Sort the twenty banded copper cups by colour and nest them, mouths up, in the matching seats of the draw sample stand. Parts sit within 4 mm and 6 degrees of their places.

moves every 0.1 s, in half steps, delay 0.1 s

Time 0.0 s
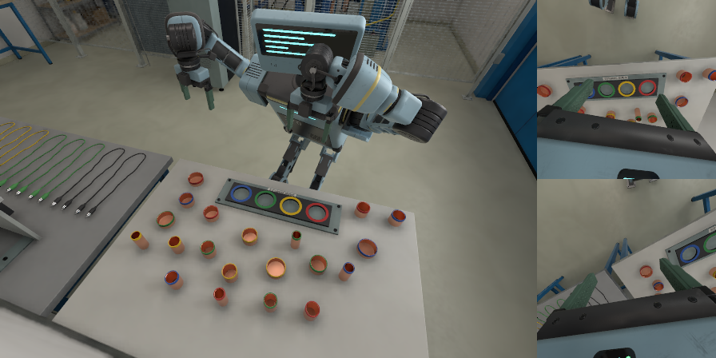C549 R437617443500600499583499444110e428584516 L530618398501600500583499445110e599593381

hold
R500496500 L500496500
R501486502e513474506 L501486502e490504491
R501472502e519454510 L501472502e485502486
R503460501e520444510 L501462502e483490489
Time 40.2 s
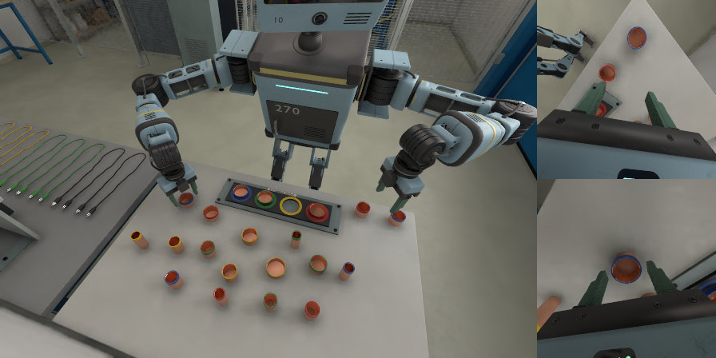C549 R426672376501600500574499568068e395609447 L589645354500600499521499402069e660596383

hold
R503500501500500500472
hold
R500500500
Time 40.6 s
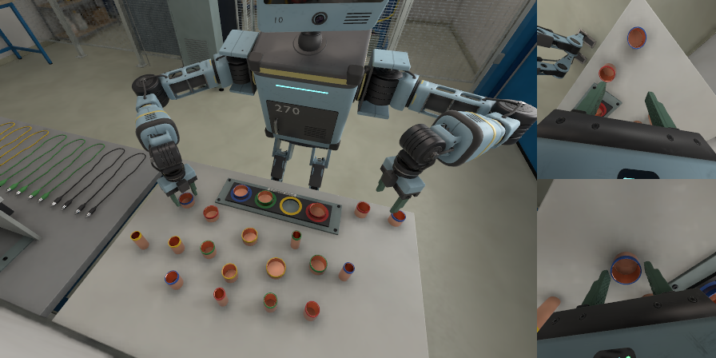C549 R426673376501600500574499568053e395609447 L589645354500600499521499402069e660596383

hold
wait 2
R503490501
R510476503
R532462506
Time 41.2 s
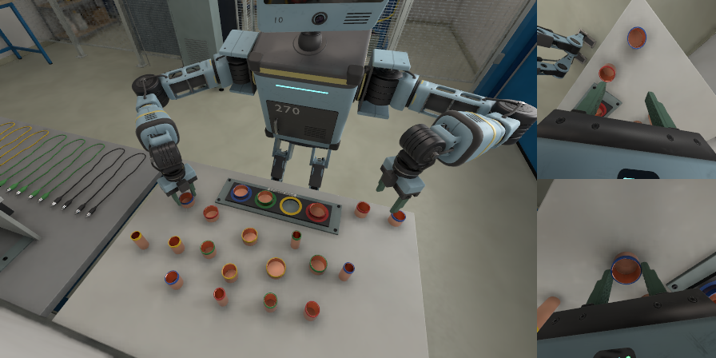C549 R426672376501600500574499568050e395609447 L589645354500600499521499402069e660596383

R556456508
R579460512
R591470516e511488466
R596480519
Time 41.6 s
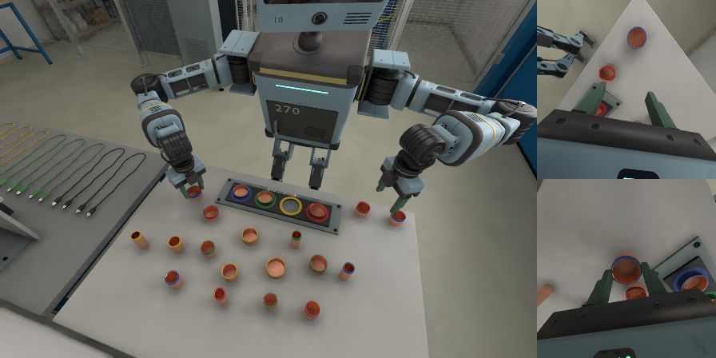C549 R437664378500600500574500568050e396607444 L589645354500600499521499402069e660596383

R598486518
R598492518
R595498517
R585502516
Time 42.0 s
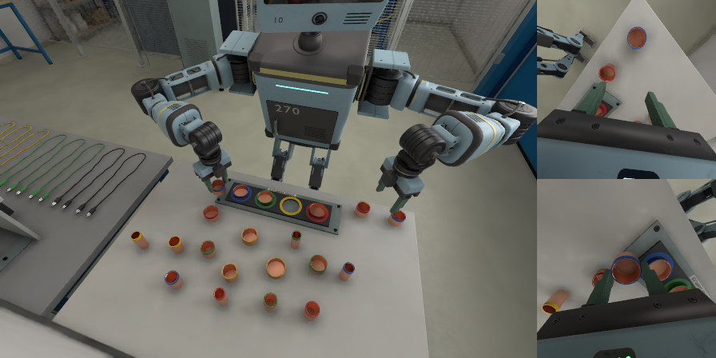C549 R458661382500600500574500568050e400607433 L589645354500600499521499402069e660596383

R569504514
R546508509
R525510506
R511506502
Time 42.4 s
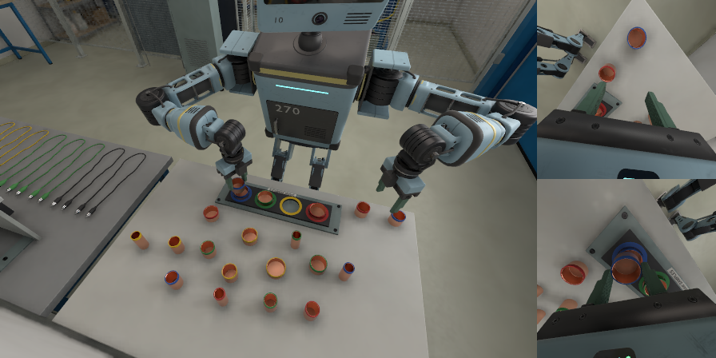C549 R472662384500600500574500568050e407610424 L589645354500600499521499402069e660596383

hold
hold
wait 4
R500502500
R500506500
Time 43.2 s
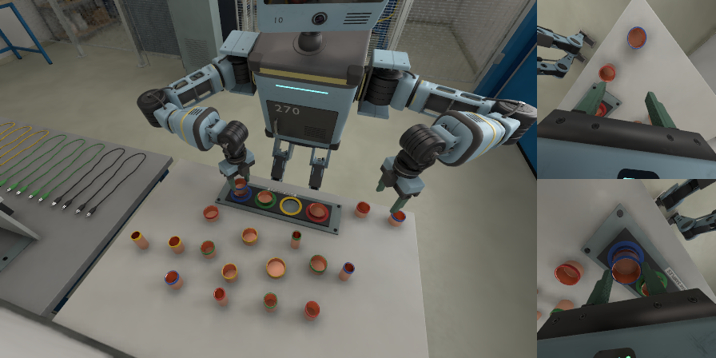C549 R475663385500600500574500568050e407610423 L589645354500600499521499402069e660596383

R500510500e500498500
R500510500
R500510500
R500512500
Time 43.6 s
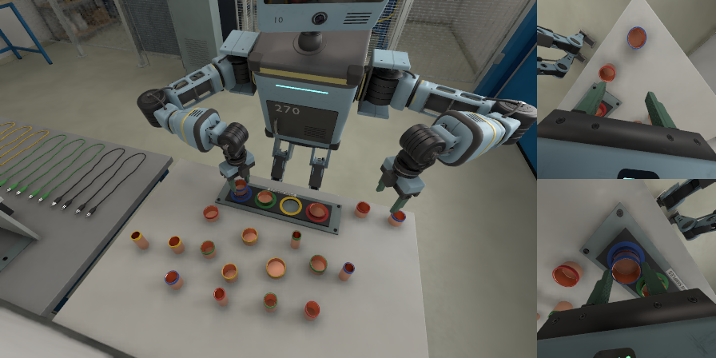C549 R475665385500600500574500568050e407610423 L589645354500600499521499402069e660596383

R500512500
R500510500
R500510500
R500510500
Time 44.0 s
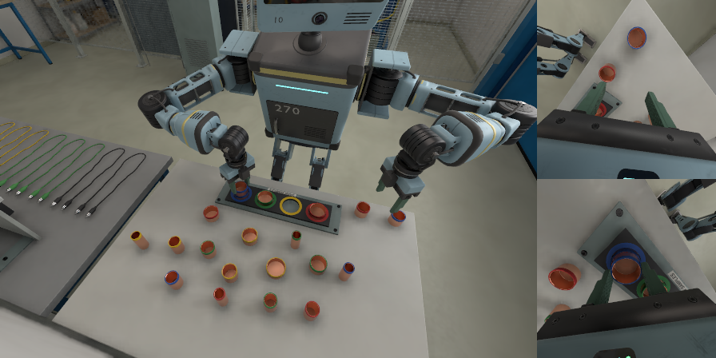C549 R475667385500600500574500568050e408612424 L589645354500600499521499402069e660596383

R500510500
R500510500
R500508500
R500504500
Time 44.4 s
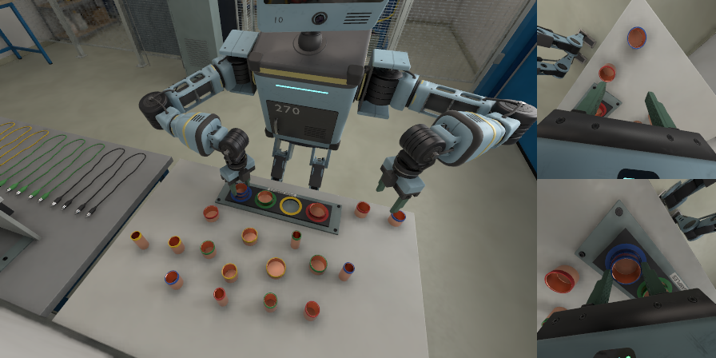C549 R475670385500600500574500568050e408613424 L589645354500600499521499402069e660596383

hold
hold
R500500500500498500515
hold
R500500500500500500500
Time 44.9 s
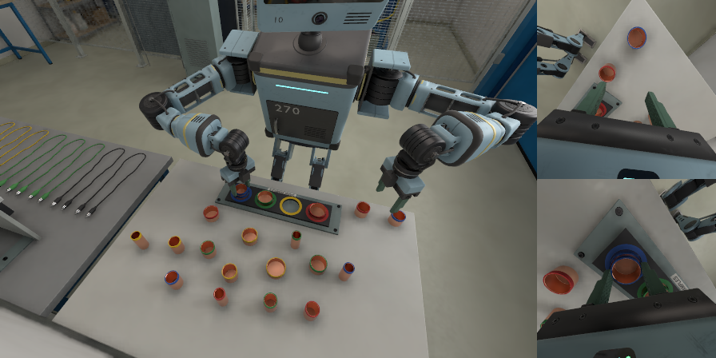C549 R475670385500600500573500568050e408613424 L589645354500600499521499402069e660596383

hold
R500494500
R499482498
R493466492
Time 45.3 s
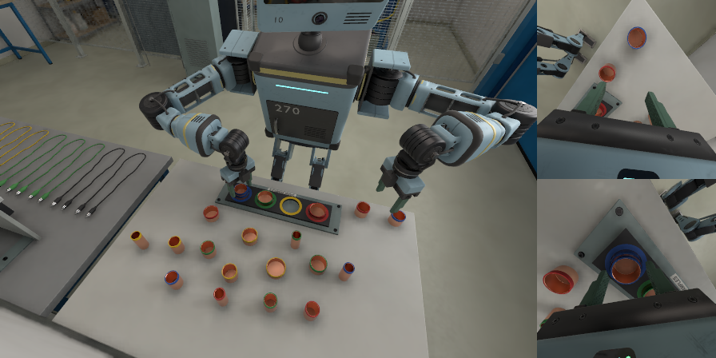C549 R475670385500600500573500568065e408613424 L589645354500600499521499402069e660596383

R481450481
R464452466500500500504
R445470447
R433494437
